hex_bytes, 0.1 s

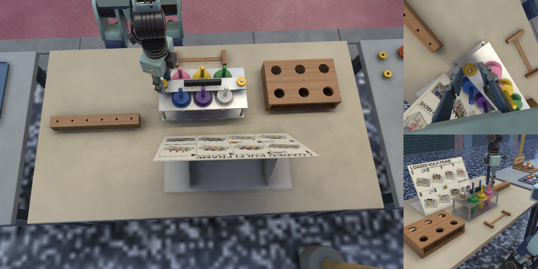R -115 873 467, 0 100 0, 33 0 95, 40. Base. Camera 1022, 1 95 32, 100 -1 0

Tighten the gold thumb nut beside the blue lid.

7FD7FC7FF802800553B55800800800
